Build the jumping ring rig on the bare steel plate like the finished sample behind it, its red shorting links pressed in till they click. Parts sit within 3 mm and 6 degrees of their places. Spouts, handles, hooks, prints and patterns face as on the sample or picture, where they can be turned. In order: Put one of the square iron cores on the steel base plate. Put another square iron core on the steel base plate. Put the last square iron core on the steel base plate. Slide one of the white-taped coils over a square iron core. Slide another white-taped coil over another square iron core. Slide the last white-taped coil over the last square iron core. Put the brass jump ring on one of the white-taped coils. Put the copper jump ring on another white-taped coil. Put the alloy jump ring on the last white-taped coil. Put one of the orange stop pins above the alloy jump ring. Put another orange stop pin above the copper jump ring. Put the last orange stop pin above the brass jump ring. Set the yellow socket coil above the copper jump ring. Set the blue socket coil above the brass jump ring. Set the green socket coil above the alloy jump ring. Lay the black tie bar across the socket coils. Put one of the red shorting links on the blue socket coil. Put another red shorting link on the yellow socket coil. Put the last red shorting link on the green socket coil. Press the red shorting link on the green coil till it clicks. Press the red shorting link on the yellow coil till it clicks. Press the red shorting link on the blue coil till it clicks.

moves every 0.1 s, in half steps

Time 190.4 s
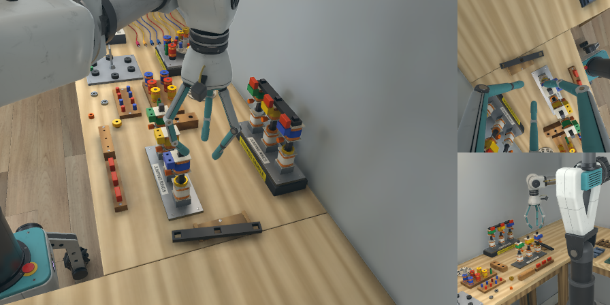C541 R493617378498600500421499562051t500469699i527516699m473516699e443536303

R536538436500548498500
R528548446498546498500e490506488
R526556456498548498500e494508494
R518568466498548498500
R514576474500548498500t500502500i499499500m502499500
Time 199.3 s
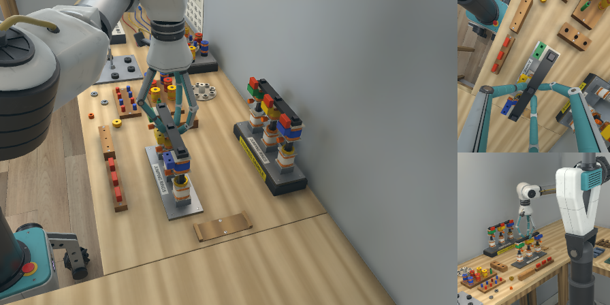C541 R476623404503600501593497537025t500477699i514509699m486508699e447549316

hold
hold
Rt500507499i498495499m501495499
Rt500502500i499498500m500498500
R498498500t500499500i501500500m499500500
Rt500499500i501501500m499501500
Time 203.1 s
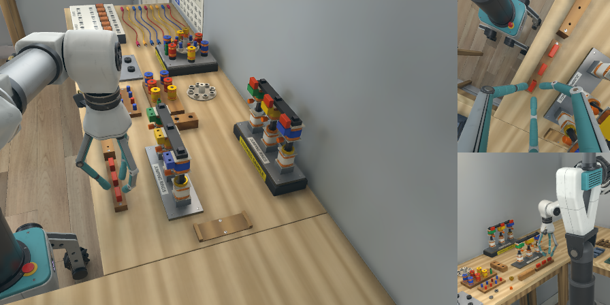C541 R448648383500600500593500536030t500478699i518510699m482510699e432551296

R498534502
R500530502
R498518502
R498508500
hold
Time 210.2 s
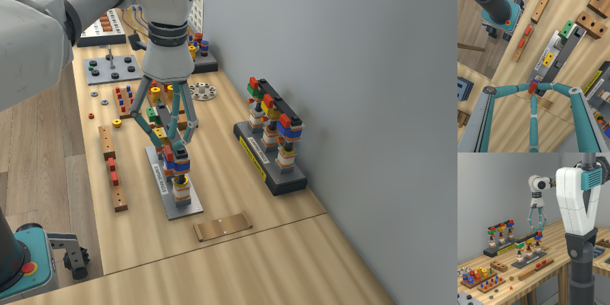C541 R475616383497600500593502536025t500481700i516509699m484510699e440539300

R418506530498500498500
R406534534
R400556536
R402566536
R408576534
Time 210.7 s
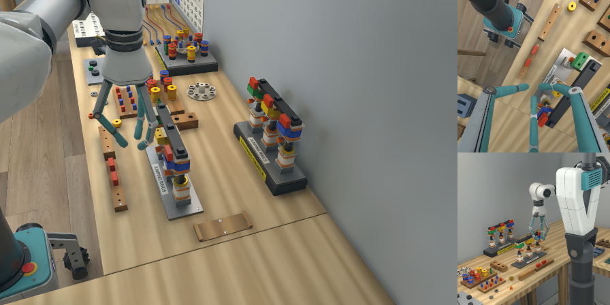C541 R456624390498600499593502536025t500481700i516509699m484510699e439545301

R418584530500500498500t500497499i503501500m497501500
R434592524e488546512
R450594518t500498500i502501500
R470582510
R482562506502500498500
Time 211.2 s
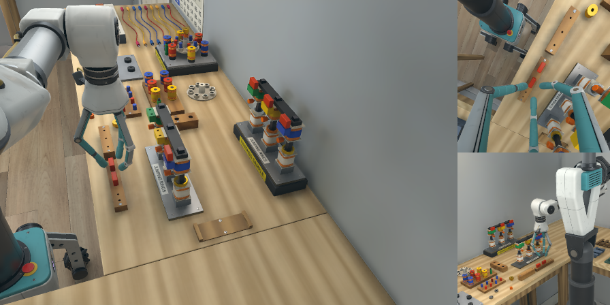C541 R444644394499600499593501536030t500478699i519510699m481511699e437556306

R492534502
hold
hold
hold
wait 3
R498512502500498500500
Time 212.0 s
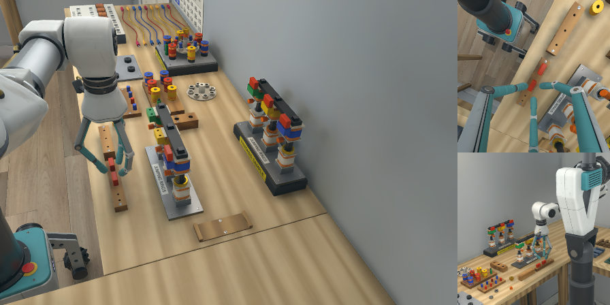C541 R444647395500600500593500536030t500478699i519510699m481511699e436558306

R498526500
R498534500
R498530500
R498518502
hold
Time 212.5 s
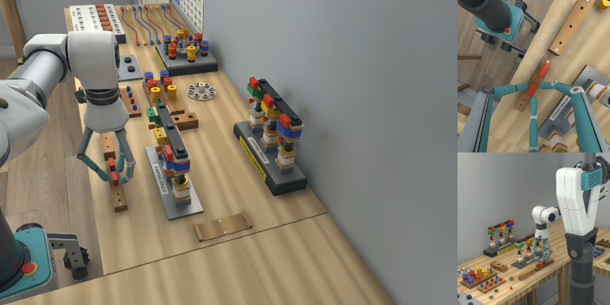C541 R444653394500600500593500537030t500478699i519510699m481511699e435560306

hold
Rt500503500i498499500m502499500
Rt500505500i496498500m504498500
Rt500505500i496498500
Rt500505500i496498500m504498500
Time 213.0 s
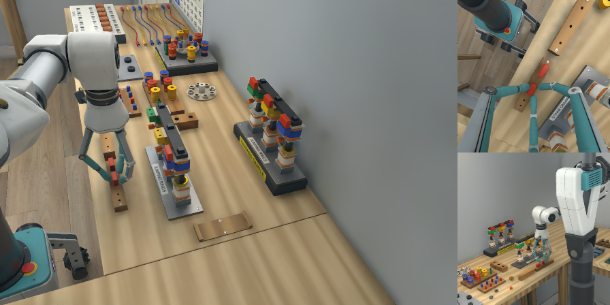C541 R444653395500600500593500537021t500484699i515508699m485509699e435560306

Rt500505500i496498500m504498500
Rt500505500i496498500
Rt500499500i496497500m504498500
Ri495497500m499500500
Rt500500499i495497499
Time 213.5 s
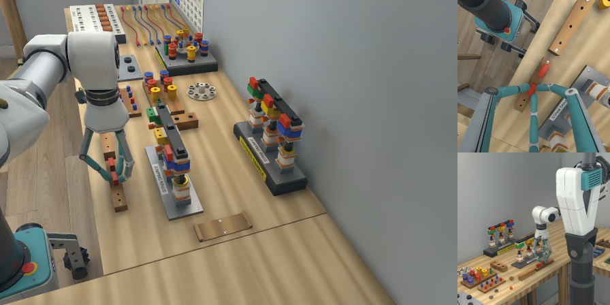C541 R444653395500600500593500537016t500484700i510506700m488508699e435560306

Rt500507498i497498498m504497498
Rt500508498i498497498m506496498
hold
Rt500505499i498496499m503497499
hold
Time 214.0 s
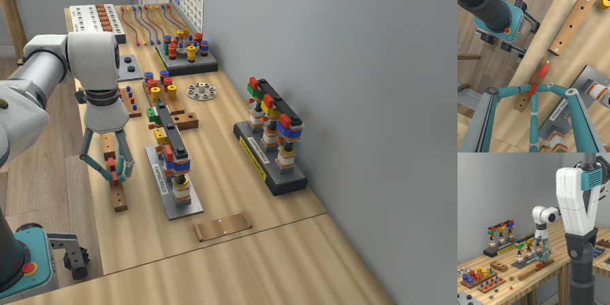C541 R444653395500600500593500537013t500486700i509507699m489507699e435560306

Ri498495499
hold
R498496502
R498480502
R502458502m502496499
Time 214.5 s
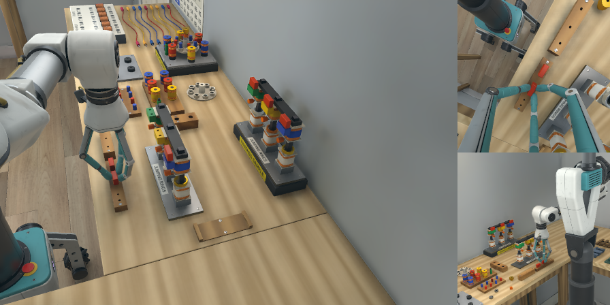C541 R444651395500600500593500537013t500486700i510506699m489507699e435560306

R520432506
R540412512
R556400518
R566392520498500502500
R570390520e536452518
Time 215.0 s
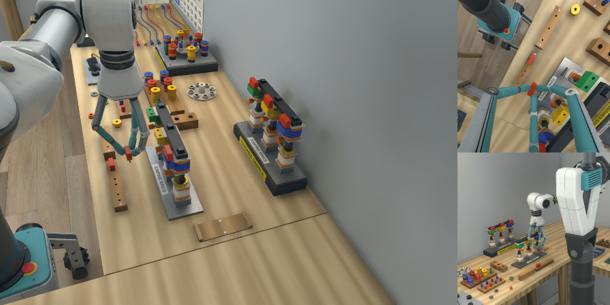C541 R454633397500600500593500537013t500486700i509506699m489507699e439553307

R570390522e536452522
R570392522m501496499
R568400522
R550440516498500502500
R530484510
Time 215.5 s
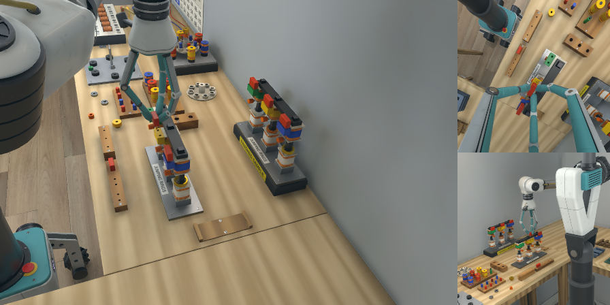C541 R468614401498600499593502537013t500486700i509506699m489506699e446545313

R510510504
R502510502
hold
hold
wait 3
R496500502
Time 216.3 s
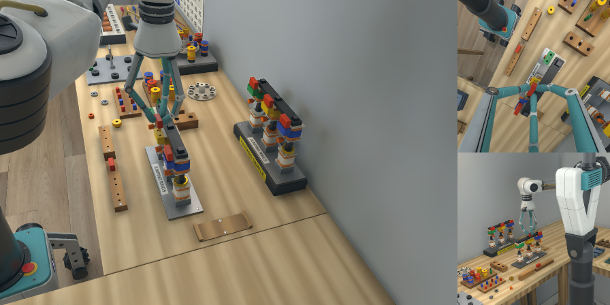C541 R469616402498600499593502537013t500486700i509506699m489506699e447546314

R498504502500502502500
R498510502
R498512502500504504500
R498512502
R498510502
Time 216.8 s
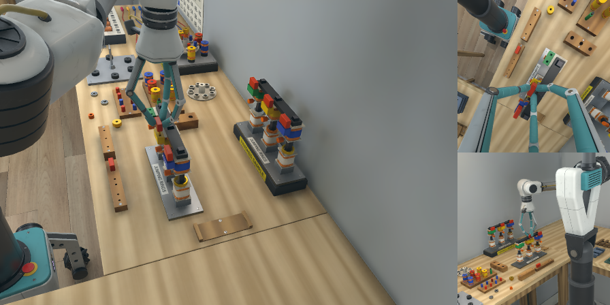C541 R469618402496600499594504535013t500486700i509506699m489506699e447547315

R498510502
R496510500
R496510500
hold
hold
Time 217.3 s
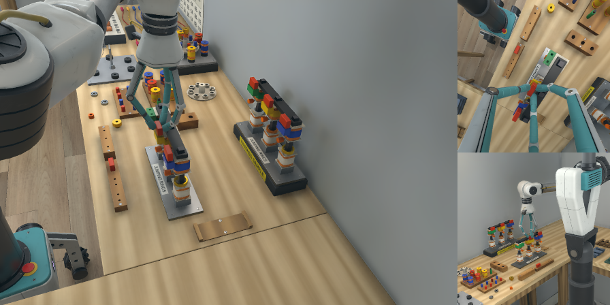C541 R469620402496600499594504535013t500485700i509506699m489506699e446548315

hold
hold
Rt500503499i499498499m501498500
Rt500501500i500500501m500500501
Rt500499500i501500500m499500500
Rt500498500i502500500m498501500
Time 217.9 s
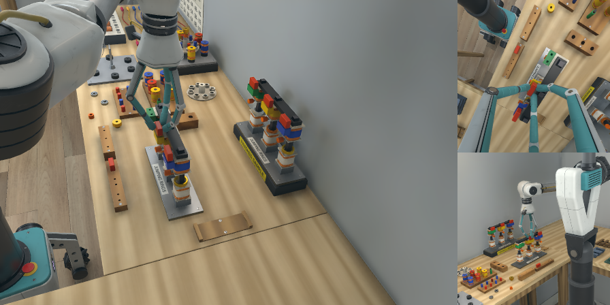C541 R469620402496600499594504535015t500484700i510507700m488507699e446548315

Rt500498499i502501499
Rt500497500i503502500m497501500
Ri504502500
Rt500499500i504502500m498501500
hold
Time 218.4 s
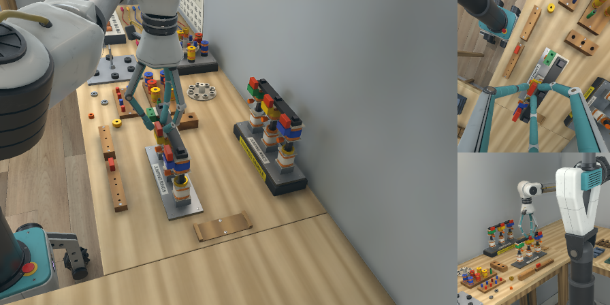C541 R469620402496600499594504535024t500481700i515509699m485509699e446548315

hold
hold
R498474502
R492454502500500498500
R464460506
R428490512502498496500
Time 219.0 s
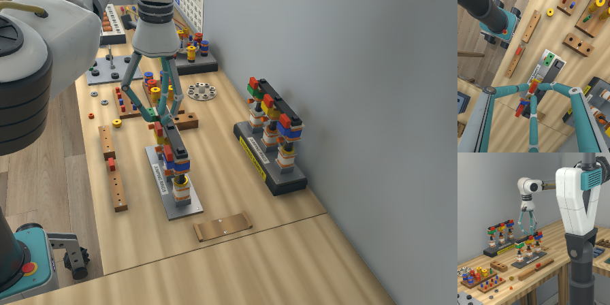C541 R467615402497600499594503535024t500481700i516510699m485509699e447546314

R402530516
R392558518
R396580516500500498500e480544498
R402592514500500498500t500498500i503501500m497502500e478548500
R420602512t500497500
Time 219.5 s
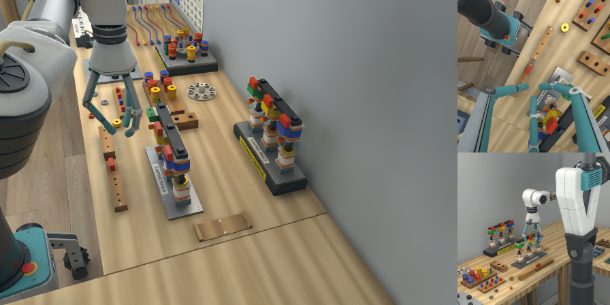C541 R446630405499600499593501536027t500480700i517510699m483510699e443554314

R436606510502498498500t500498500
R460594506
R478572504
R492542502500500498500
hold
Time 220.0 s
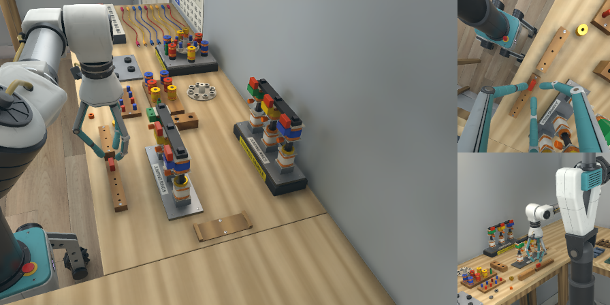C541 R440646406500600500593500536030t500479700i519511699m482511699e439563316

R498504500500500498500
hold
hold
hold
hold
R496512500
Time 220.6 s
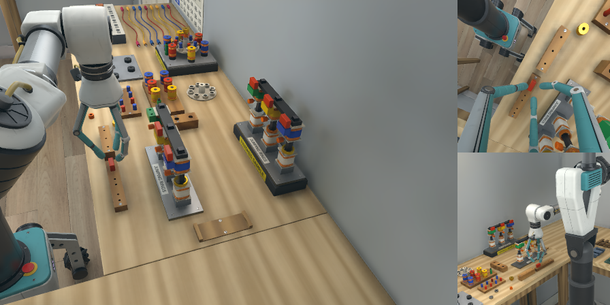C541 R440647406500600500593500536030t500479700i519511699m482511699e439564316

R496526500
R496534500
R498530502
R498520502500500500500
hold
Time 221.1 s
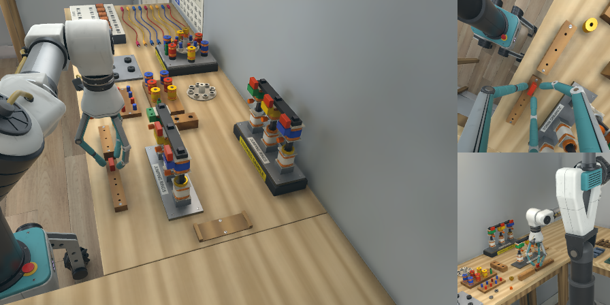C541 R439653406500600500593500536030t500479700i519511699m482511699e437566316

hold
R498498500t500503500i498499500m502499500
Rt500505500i496498500m504498500
Rt500505500i496498500m504498500
Rt500505500i496498500m504498500
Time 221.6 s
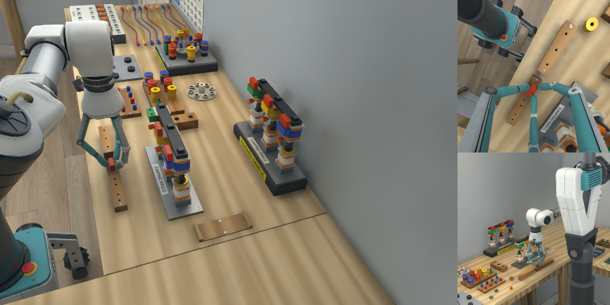C541 R439653406500600500593500536021t500484700i515509699m485509699e437566316

Rt500505500i496498500m504497500
Rt500506500i496498500m504497500
Rt500500499i496497500m500499500
Ri496497500
Rt500500499i495496499
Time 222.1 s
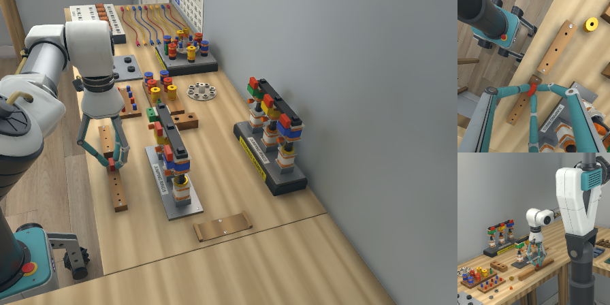C541 R440653406500600500593500536016t500485699i510507700m487507700e437566316

Ri495496500
Rt500501500i499498499m502499499
Rt500505499i495496498m506497498
Rt500505498
Rt500505498
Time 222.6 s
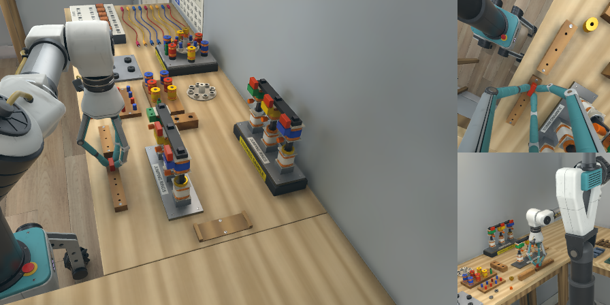C541 R440653406500600500593500536012t500485699i508506700m490506699e437566316

Ri496496498
Rm502497499
Rt500504499i496495498
hold
R498494502
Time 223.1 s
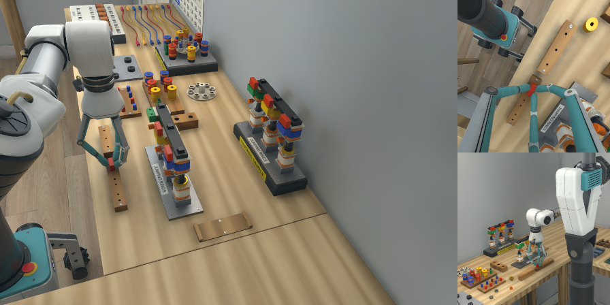C541 R439653406500600500593500536012t500485699i508506699m490506699e437566316

R498478502
R502458504
R516432512
R534414524500500502500i497495499m501497500e532462514
R550400534e540456524
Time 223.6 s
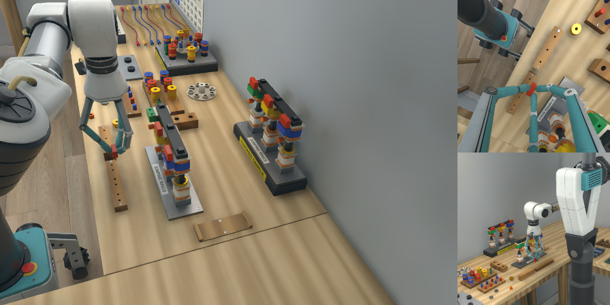C541 R443642408500600500593500536012t500485699i508506700m490506699e440563317

R560394540e542454532
R562390542e540456536
R562390542498500502500e540456540
R564392542e538456542
R560400542e534460544
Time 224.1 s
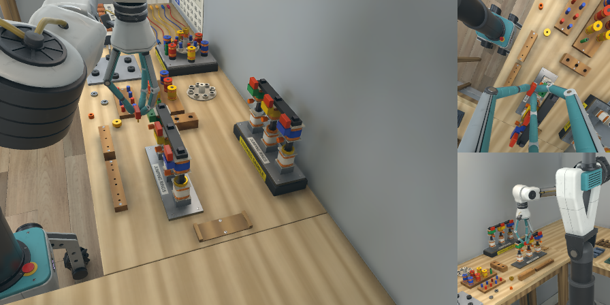C541 R457619417499600500593501536012t500485699i508506700m490506699e449553326

R546440532e522474530
R526484520
R510510508500500500500
hold
hold
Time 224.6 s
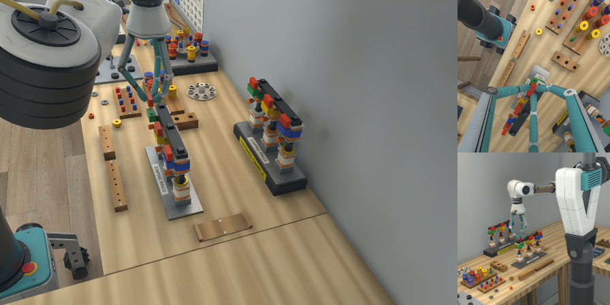C541 R462615420498600500593502536012t500485699i508506700m490506699e452551330

hold
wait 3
R498502502
R498506502498498502500
R498510504
R498510504
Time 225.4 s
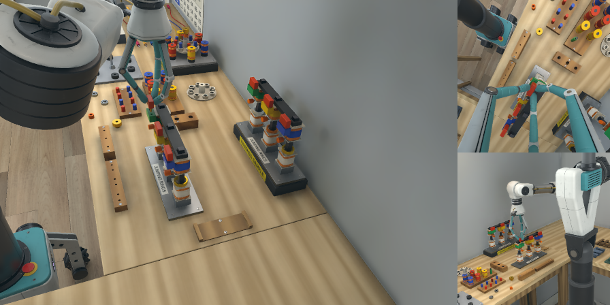C541 R462617421497600499593503537012t500485699i508506700m490506699e452551331

R498512504
R498512502
R496512500
R498512500
R498510500
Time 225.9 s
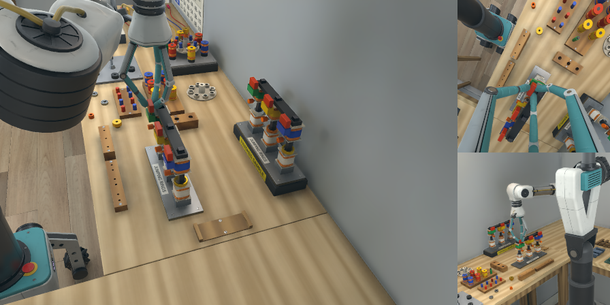C541 R462620421497600499593503537012t500485699i508506700m490506699e451553331

hold
hold
hold
Rt500504499i498496498m501498499
Rt500501500i499499500m500499500
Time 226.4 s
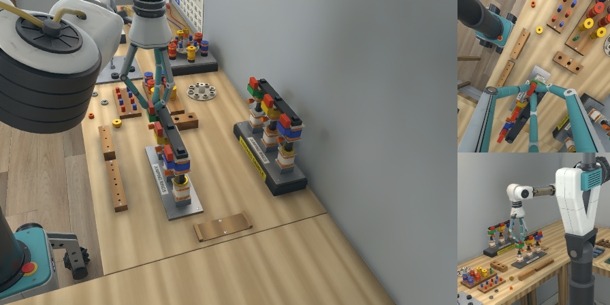C541 R462621421497600499593503537012t500484699i508505700m490506699e451553331

Rt500499500i501500500m499500500
Rt500499500i501501500m499501500
Rt500498500i502501500m498501500
Rt500498500i503501500m497501500
Rt500497500i503501500m497502500
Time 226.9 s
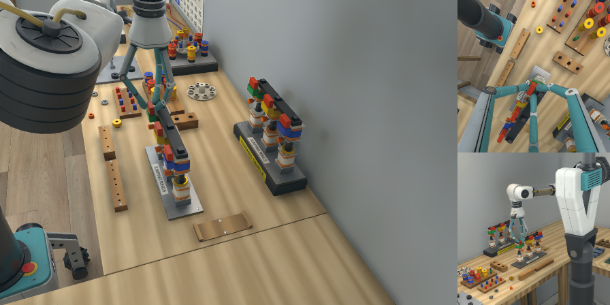C541 R462621421497600499593503537018t500481700i511507700m487507699e451553331

Rt500499500i506503500m497502500
Rt500501500
hold
Rm499501500
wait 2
R496484500i500499500
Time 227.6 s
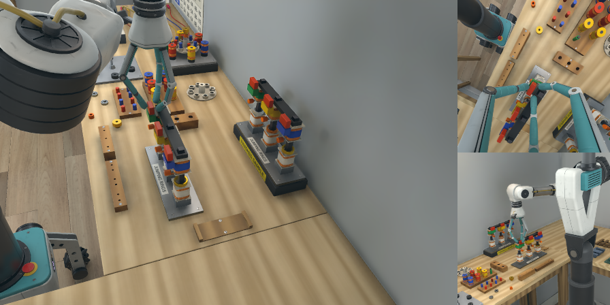C541 R462621421497600499593503537025t500482700i516510700m484509699e451553331

R494472500500500502500
R494470500496500510500
R492478498492502518500
R494488500492502518500
hold
